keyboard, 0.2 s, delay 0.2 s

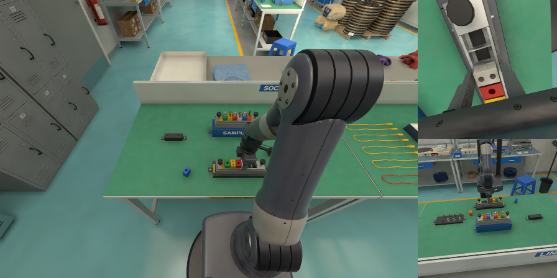R 161 643 367, 0 100 0, 0 0 -100, 43. Base. Head 0 52. Camera 713, 0 78 62, 100 0 0

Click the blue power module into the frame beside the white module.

> a1 r6 z13
